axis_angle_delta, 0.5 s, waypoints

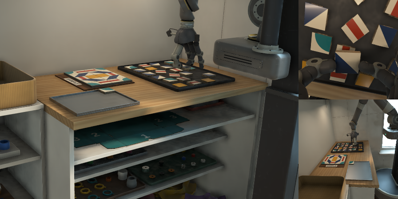R 529 -77 68, 0 -1 -100, 19 -98 1, 41, tips 0 -35 158, 30 99 175, 0 29 160, -30 95 176. Base. Camera -820 1243 498, 73 -61 -30, -63 -78 4

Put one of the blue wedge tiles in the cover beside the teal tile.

position: 0.7 19.5 0.6; rotation: -0.30 -0.01 -0.95 5.6; gripper: 2.7; thumb: 0.0 0.6 -0.3; index: 0.0 0.0 0.0; middle: 0.0 -1.0 -0.4; ring: 0.0 0.0 0.0
base: 0.0 0.0 0.0
